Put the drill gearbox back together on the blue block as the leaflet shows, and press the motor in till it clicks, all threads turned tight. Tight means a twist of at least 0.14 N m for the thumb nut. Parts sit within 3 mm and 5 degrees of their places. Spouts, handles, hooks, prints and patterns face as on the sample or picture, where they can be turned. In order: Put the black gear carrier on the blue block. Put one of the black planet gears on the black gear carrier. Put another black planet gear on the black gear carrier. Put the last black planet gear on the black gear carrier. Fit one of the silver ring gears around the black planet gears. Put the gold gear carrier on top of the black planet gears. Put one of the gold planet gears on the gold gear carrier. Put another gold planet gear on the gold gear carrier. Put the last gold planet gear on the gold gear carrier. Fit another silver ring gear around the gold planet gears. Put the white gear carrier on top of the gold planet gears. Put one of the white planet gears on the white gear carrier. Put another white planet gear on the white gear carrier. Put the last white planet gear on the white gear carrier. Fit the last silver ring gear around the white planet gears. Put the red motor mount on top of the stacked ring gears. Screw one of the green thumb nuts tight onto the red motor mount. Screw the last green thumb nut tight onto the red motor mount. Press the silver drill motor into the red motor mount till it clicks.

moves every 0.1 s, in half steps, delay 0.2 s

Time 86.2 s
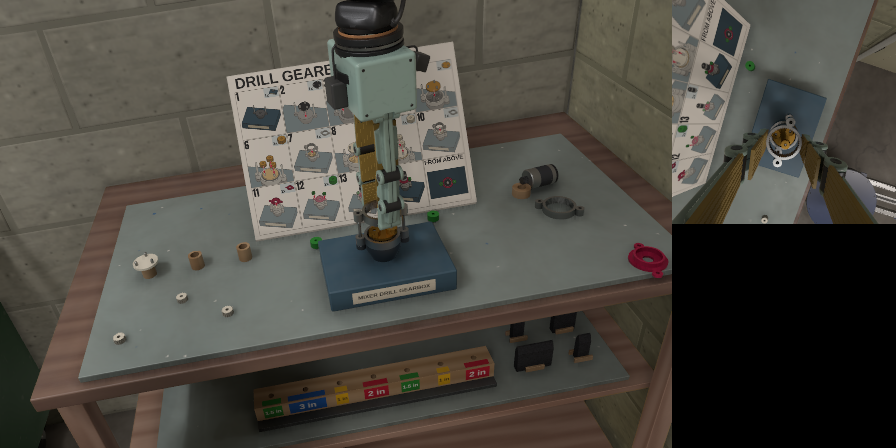C534 R507621440500600500533500406055e471439384

R500510500
R500510500
R500510500
R500510500
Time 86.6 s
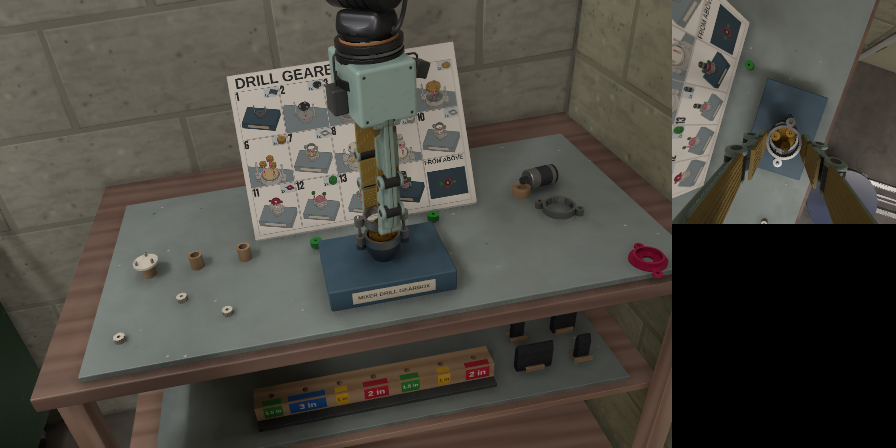C534 R507624440500600500533500406055e472441385

R500510500
R500510500
R500510500
R500512500
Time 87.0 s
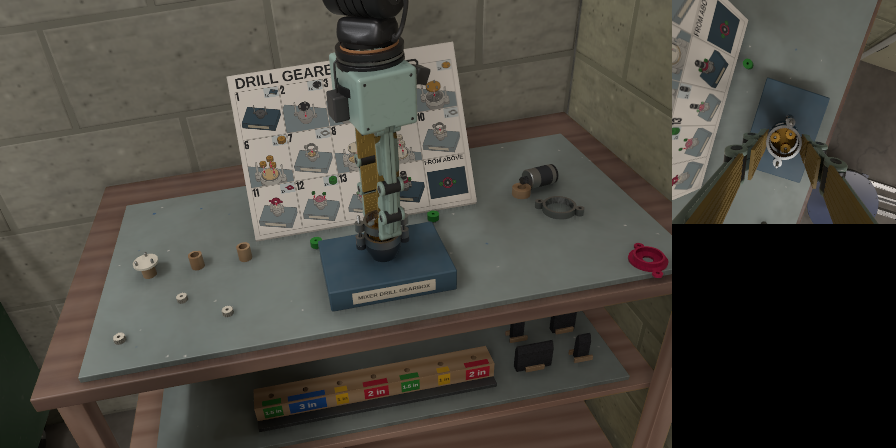C534 R507626440500600500533500406055e472442386

R500512500
R500510500
hold
hold
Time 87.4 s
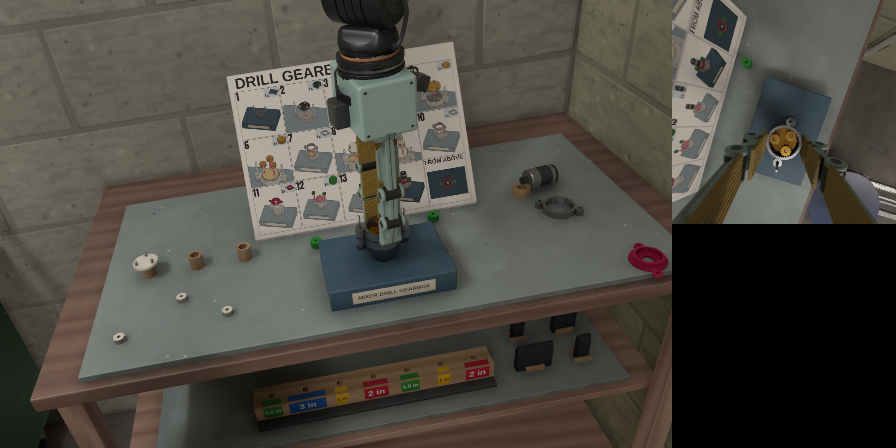C534 R507629440500600500533500406055e473444387

R500502500500500500510
R500502500500500500506
hold
hold
hold
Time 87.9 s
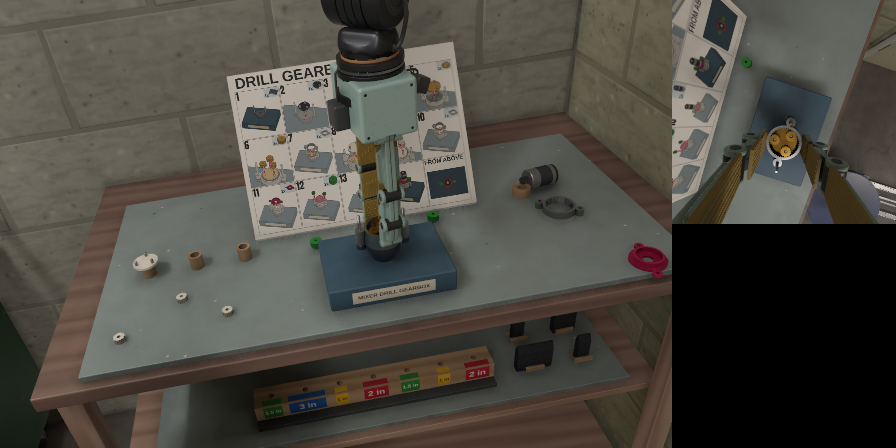C534 R507629440500600500533500406058e473444387

hold
hold
R500486500
R500468500
R498448500
